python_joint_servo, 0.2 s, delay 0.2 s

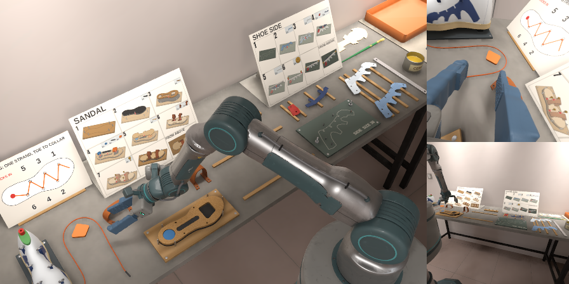R joints -43 66 90 133 35 19, 503 584 75, 21 78 -60, 97 -23 3, 57. Torso joints 301. Base. Camera -394 540 1354, 63 -20 -75, -30 -95 0
arm.servo_j([-0.748, 1.157, 1.578, 2.313, 0.618, 0.326])
arm.gripper.move(0.057)
torso.move(0.301)
base.move(0.000, 0.000, 0.000)

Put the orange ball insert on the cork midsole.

arm.servo_j([-0.871, 1.241, 1.361, 2.677, 0.444, 0.223])
